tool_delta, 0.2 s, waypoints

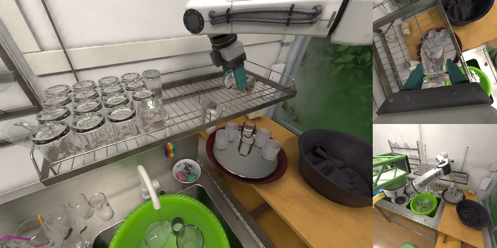R 156 200 483, 43 89 14, 28 1 -96, 59. Base. Head -15 38. Camera 1014, 0 62 79, 100 0 0

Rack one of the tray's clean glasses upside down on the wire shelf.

R494498487499482506490 B500500500
